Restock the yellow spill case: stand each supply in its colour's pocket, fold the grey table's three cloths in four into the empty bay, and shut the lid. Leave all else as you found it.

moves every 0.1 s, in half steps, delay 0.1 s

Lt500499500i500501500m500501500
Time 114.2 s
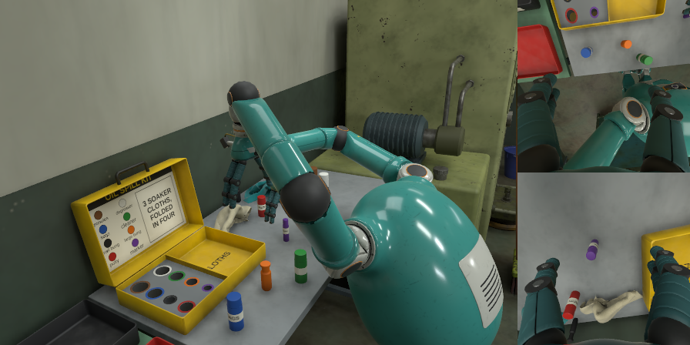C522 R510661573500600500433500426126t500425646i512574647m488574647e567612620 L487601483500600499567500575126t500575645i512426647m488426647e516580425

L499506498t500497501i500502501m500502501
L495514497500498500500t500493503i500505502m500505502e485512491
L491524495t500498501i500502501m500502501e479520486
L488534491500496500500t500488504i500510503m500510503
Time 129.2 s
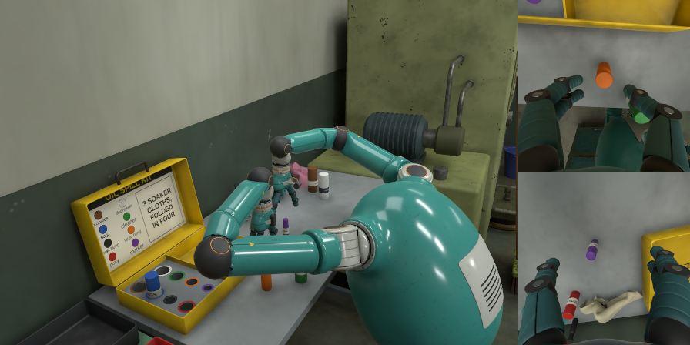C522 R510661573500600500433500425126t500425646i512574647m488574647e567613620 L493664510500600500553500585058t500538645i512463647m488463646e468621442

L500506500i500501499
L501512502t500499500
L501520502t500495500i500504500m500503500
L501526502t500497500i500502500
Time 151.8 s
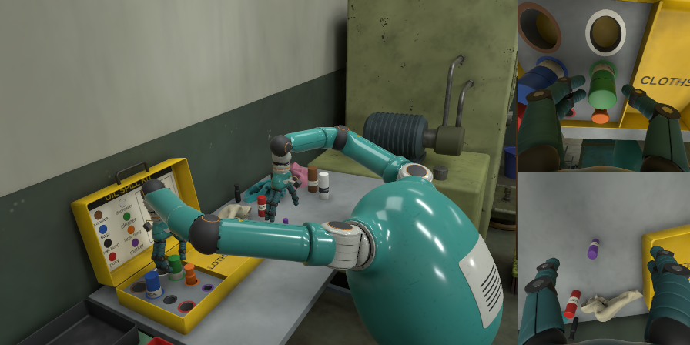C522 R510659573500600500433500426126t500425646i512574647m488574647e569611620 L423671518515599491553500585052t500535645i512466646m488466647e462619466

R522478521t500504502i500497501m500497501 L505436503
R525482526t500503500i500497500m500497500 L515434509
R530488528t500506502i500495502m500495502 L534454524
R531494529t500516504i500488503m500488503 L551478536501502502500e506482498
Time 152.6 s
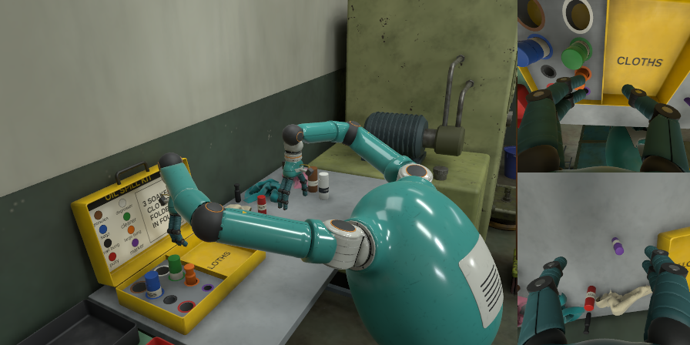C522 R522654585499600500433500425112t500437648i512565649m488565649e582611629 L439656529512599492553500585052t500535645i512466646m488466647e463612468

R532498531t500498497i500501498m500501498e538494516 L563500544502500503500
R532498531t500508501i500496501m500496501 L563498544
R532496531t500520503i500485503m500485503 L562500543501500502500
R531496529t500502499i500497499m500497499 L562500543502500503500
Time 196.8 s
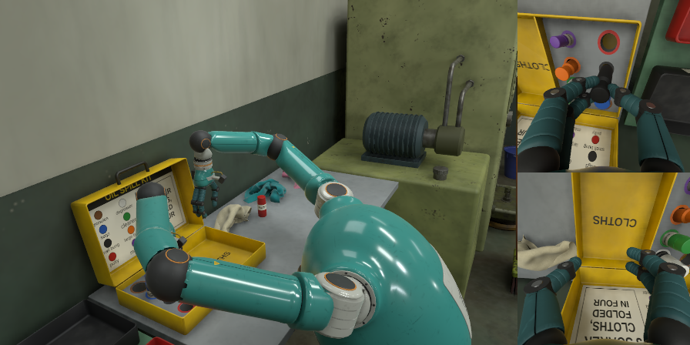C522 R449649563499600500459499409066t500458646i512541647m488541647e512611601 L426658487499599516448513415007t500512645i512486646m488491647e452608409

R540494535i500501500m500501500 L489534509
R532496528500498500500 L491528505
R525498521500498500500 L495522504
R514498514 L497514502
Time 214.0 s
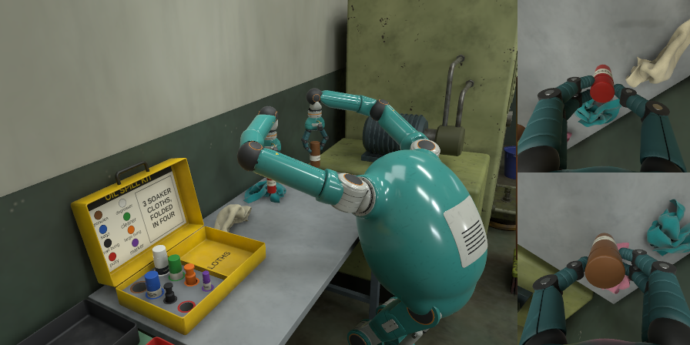C522 R554643693500600500403500477038t500473645i512529647m488526646e626605694 L503647628500600500402500478025t500521645i512479646m488479647e487603557

R506482508 L519488498
R502490503 L509494498
hold
hold
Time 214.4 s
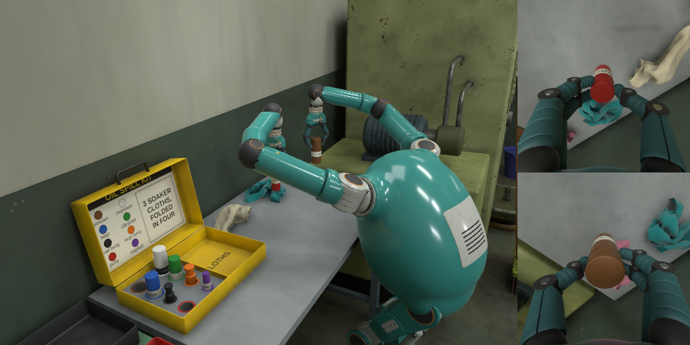C522 R555641694500600500403500477038t500473645i512529647m488526646e626604694 L506645628500600500402500478025t500521645i512479646m488479647e487602557

hold
B500501501
B500503503
B501506505
B501510508
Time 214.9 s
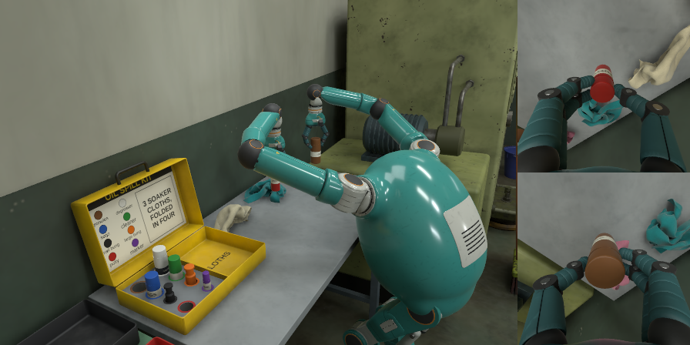C522 R553641693500600500403500476038t500473645i512529647m488526646e624604693 L504645626500600500403500477025t500521645i512479646m488479647e486602555

B501514511
B501517514
B502519517
B502522519
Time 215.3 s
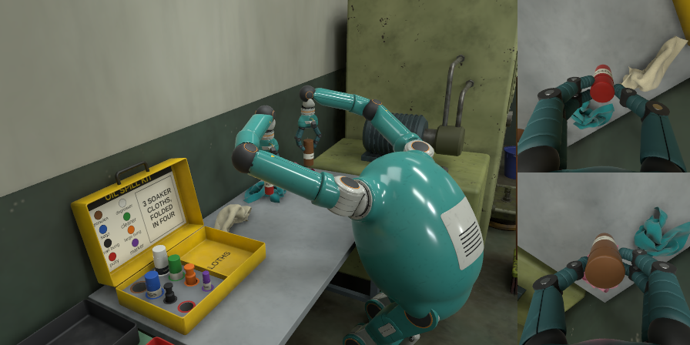C522 R542641685500600500404500472038t500473645i512529647m488526646e613604689 L496645617500600500404500473025t500521645i512479646m488479647e481602545

B502525521
B502528523
B502530526
B502532527
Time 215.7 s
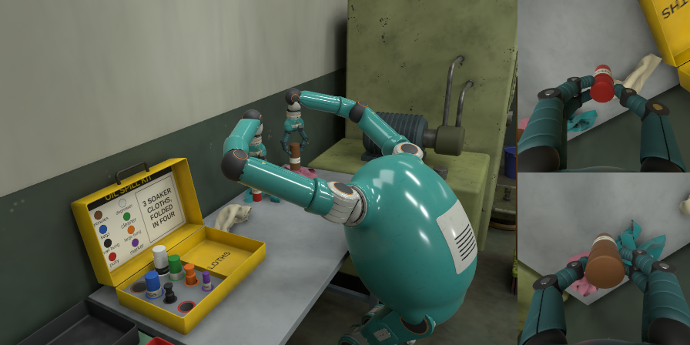C522 R524641672500600500406500465038t500473645i512529647m488526646e595604681 L483645601500600500406500466025t500521645i512479646m488479647e474602528

B502533528
B502535530
B502537532
B503537532
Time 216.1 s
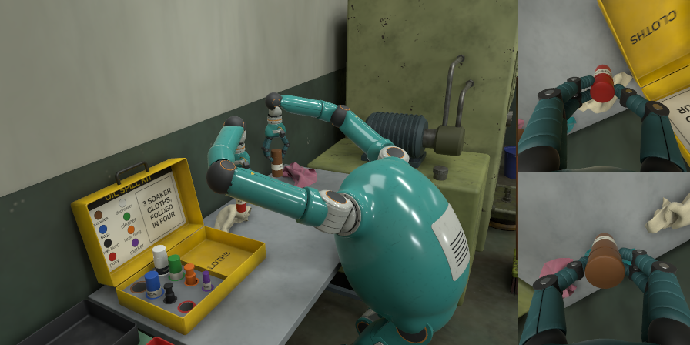C522 R502641654500600500410500457038t500473645i512529647m488526646e572604669 L469645579500600500409500458025t500521645i512479646m488479647e466602506

B503538532
B502538532
B502539533
B502538533
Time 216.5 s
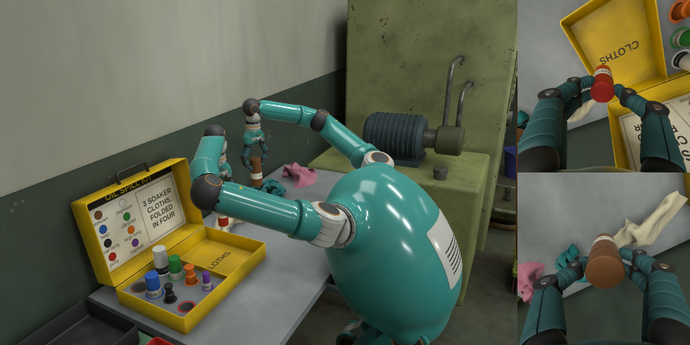C522 R479641628500600500415500447038t500473645i512529647m488526646e549604653 L453645550500600500415500448025t500521645i512479646m488479647e459602480

B503538533
B503537531
B502536530
B502534529
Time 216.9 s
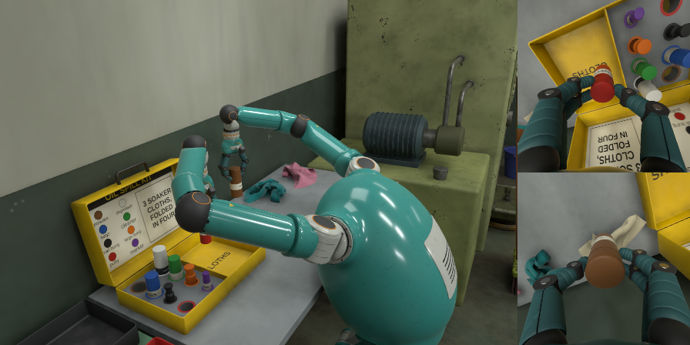C522 R463641607500600500420500440038t500473645i512529647m488526646e528604636 L444645527500600500419500441025t500521645i512480646m488479647e456602455

B502532528
B502531526
B502529524
B502526522
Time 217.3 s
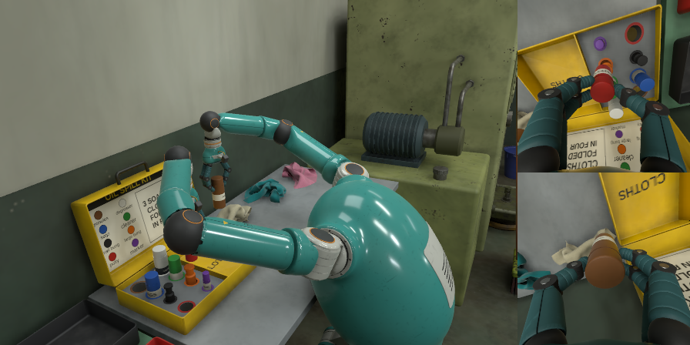C522 R448641583500600500426500433038t500473645i512529647m488526646e512604620 L437645502500600500425500434025t500521645i512480646m488479647e455602433

L501498502 B502523520
B502520518
B501517515
B501514512
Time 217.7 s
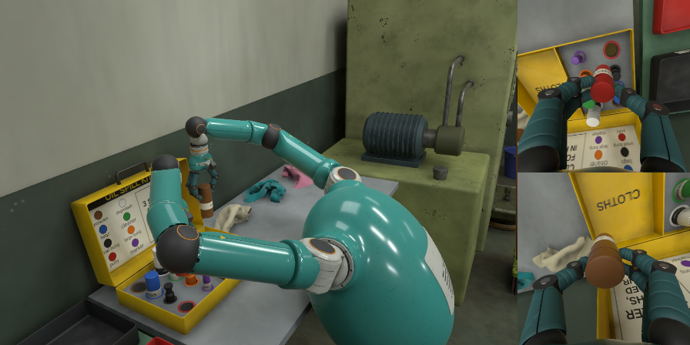C522 R441641571500600500429500429038t500473645i512529647m488526646e502604608 L433645489500600500428500430025t500521645i512480646m488479647e455602419

B501511509
B501508507
B501505504
hold
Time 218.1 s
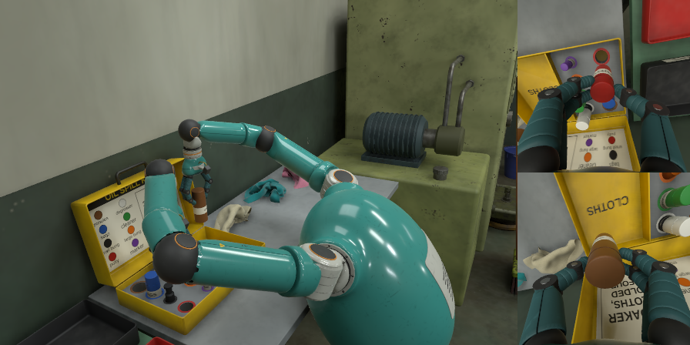C522 R438641565500600500431500428038t500473645i512529647m488526646e498604603 L432645483500600500430500429025t500521645i512480646m488479647e455602413

hold
B500501501
B500503502
B500504503
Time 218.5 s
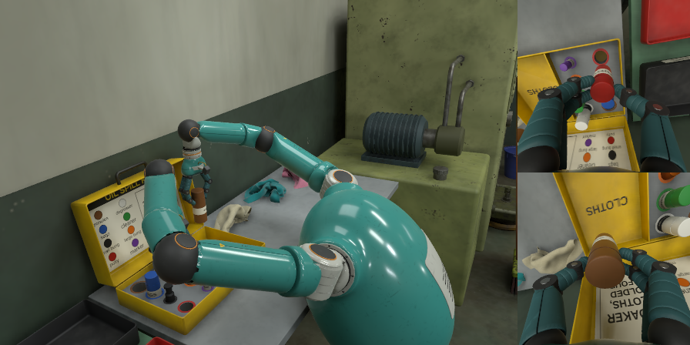C522 R437641564500600500431500428038t500473645i512529647m488526646e497604603 L432645482500600500430500429025t500521645i512480646m488479647e455602412

B500504504
B500505505
B501506505
B501507506
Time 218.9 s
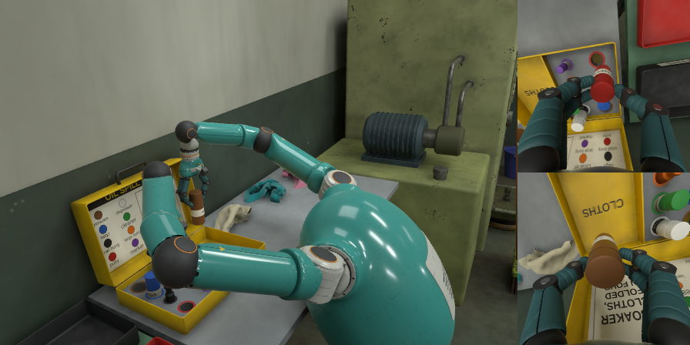C522 R436641560500600500432500427038t500473645i512529647m488526646e495605600 L432645478500600500431500428025t500521645i512480646m488479647e456602409

B501507506
B501508507
B500509507
B500509508
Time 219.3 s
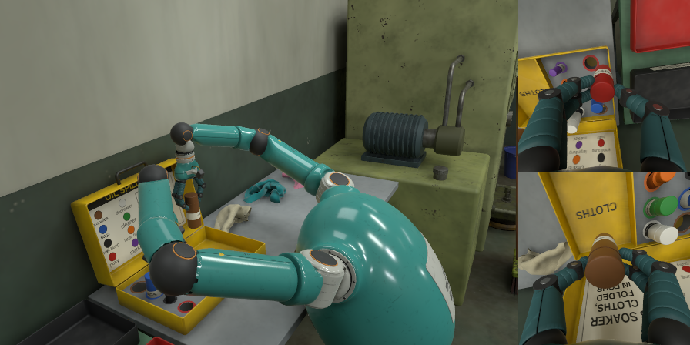C522 R433641554500600500434500425038t500473645i512529647m488526646e492604595 L431645472500600500432500426025t500521645i512480646m488479647e456602404

B501509508
B501510508
B501510509
B501511509
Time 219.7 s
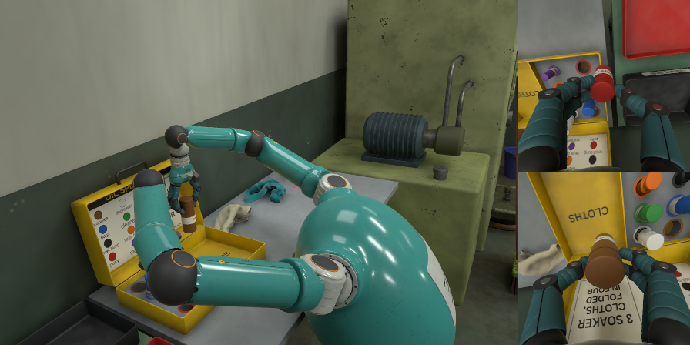C522 R429641546500600500436500423038t500473645i512529647m488526646e487604589 L430645464500600500435500424025t500521645i512480646m488479647e457602397

B501511509
B501510509
B501510509
B501511509
